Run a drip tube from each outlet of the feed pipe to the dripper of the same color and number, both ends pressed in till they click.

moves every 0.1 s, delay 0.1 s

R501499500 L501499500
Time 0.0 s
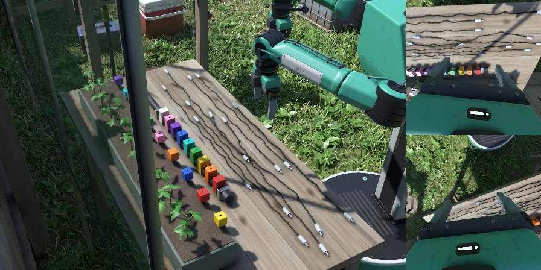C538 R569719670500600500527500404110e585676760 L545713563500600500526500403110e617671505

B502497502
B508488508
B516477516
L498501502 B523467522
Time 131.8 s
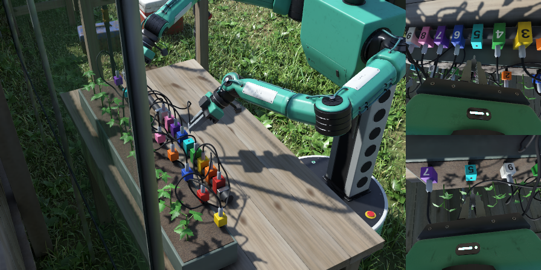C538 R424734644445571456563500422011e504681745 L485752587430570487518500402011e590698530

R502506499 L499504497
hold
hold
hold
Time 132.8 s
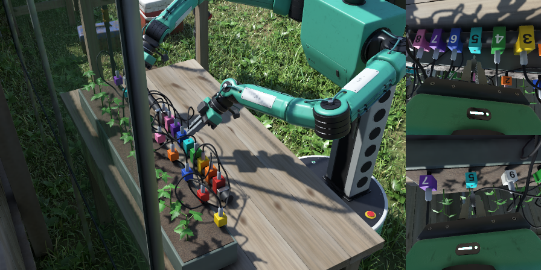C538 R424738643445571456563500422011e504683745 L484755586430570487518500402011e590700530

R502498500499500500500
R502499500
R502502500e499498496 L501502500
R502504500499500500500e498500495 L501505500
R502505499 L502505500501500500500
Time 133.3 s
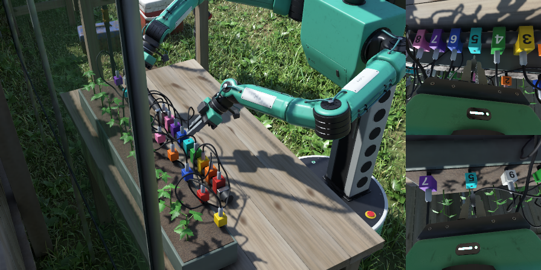C538 R424738643445571455563500422011e504682745 L484756586430570487518500402011e590700530

R502505500 L502505500
R502504500 L501505500
R502504500 L501505500
R501507499501500499500 L501507500500500499500
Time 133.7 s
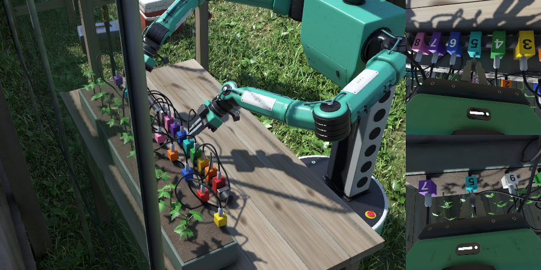C538 R424741643445570455563499422011e504683745 L484759586430570488518500402011e590702530

R501511499502500498500 L501511500500500497500
R501518499503500497500 L500518499501500496500
R501523499503500496500 L500522499501500496500e495505505
R501525499503500495500 L500524499501500495500e494505506
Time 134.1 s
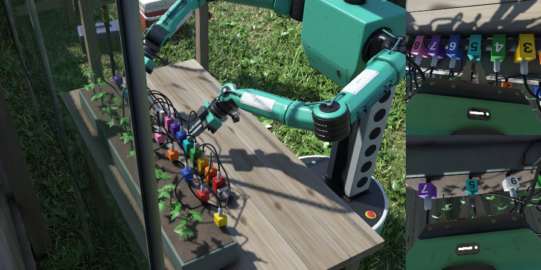C538 R424743643445571456563500422011e503685743 L484761586431571488518500402011e589703531

R501526499 L500524499
R501524499 L500525499
hold
R501517499503499497500 L500518499501500496500
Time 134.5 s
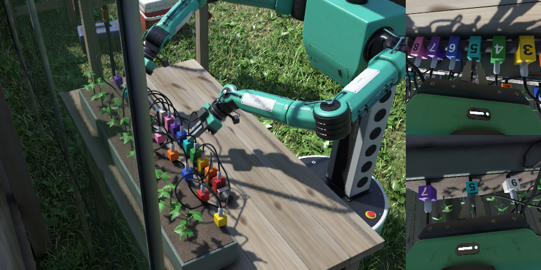C538 R424744643445571455562499422011e503686742 L484762586430571487518500402011e589704531

R501509500502499498500 L501510499501499497500
R502503500501499499500 L501503500501499498500
R502497500500500500500e500496500 L501498500501500500500
R502496500 L501497500
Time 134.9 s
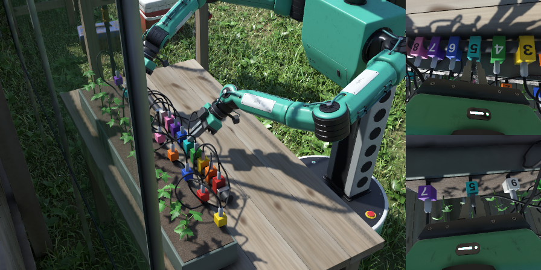C538 R424744643446571455563499422011e504685744 L484762586430571487518500402011e590704531

hold
hold
R502496500500500501525 L501496499500500501525
hold
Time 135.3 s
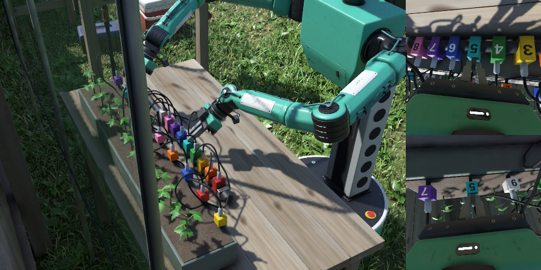C538 R424744643446571455563499422011e504685744 L484762586431571488518500402011e590704530

L502498500
hold
R505499503 L506497501
R511497508 L513492502
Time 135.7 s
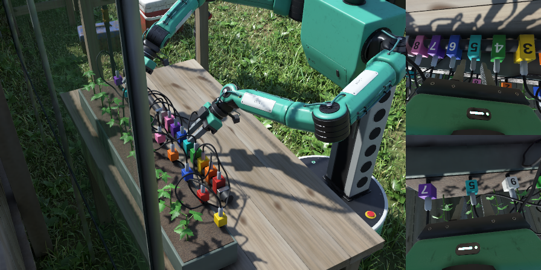C538 R425743643445571455563499422036e504684745 L484761586430570488518500402036e590703530

R520493515 L522482503e508489492
R527490522 L529471504
R532488528 L532465504
R534489530e517499536 L532467503
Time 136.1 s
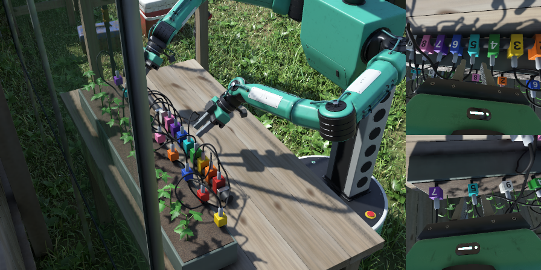C538 R434740651445570455563499422036e509683758 L494751587430570488518500402036e596697525

R535490531e519499536 L530470501
R536491531e521499535 L529474500
R536492531 L527478500
R536493531 L526483499e513488493
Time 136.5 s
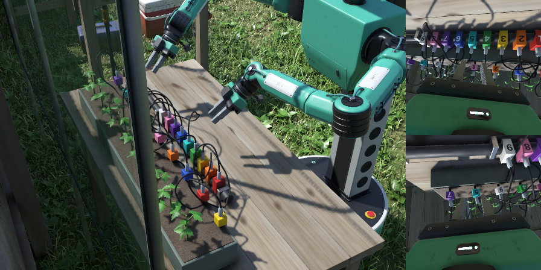C538 R449736665445570455563499422036e520684775 L507739588430570488518500402036e603691520

R536493531e527508535 L524485498
R536493532e529506533 L524488499
R532493528 L521491498
R525496521 L516495498
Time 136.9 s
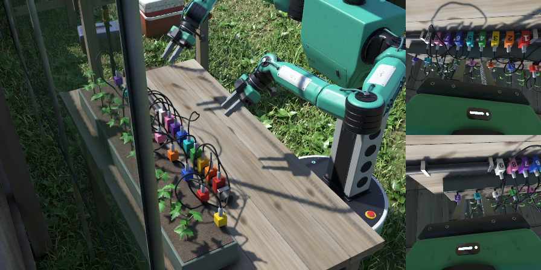C538 R463733677445570455563499422036e530686786 L516733587430570488518500402036e607686517

R515498512 L509497498
R506499505 L504499499
hold
hold
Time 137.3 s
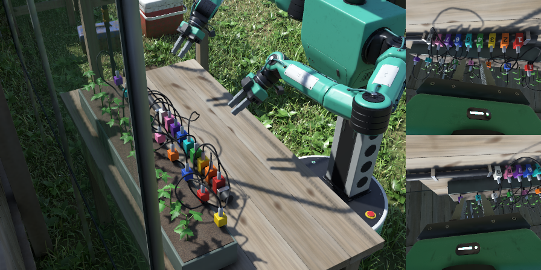C538 R471732683445570455563499422036e537688793 L521732587430570488518500402036e610686515

R502499500
L502499500
hold
L502500500
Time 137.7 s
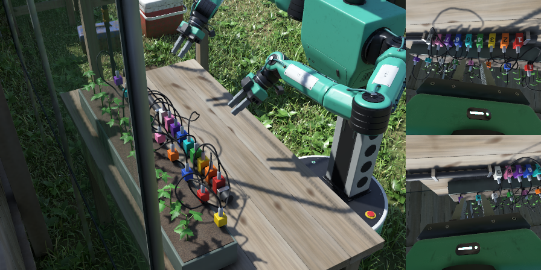C538 R471732683445571455563499422036e537689793 L521732587430570488518500402036e610686516

hold
R502499500
hold
hold
hold
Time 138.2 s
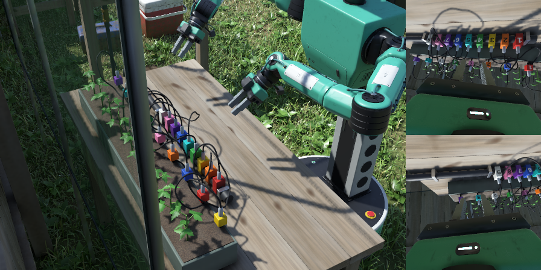C538 R471732683445571455563499422036e537689793 L521732587430570488518500402036e610686516

hold
hold
hold
hold
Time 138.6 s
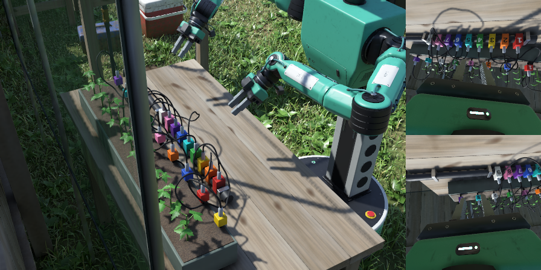C538 R471732683445571455563499422036e537689793 L521732587430570488518500402036e610686516

hold
hold
hold
hold
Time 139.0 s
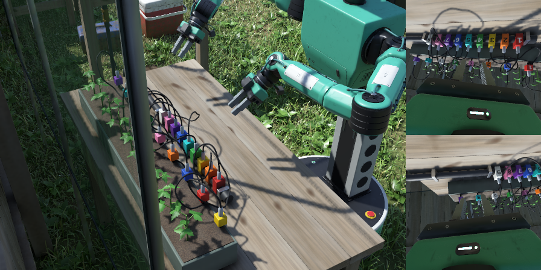C538 R471732683445571455563499422036e537689793 L521732587430570488518500402036e610686516

done
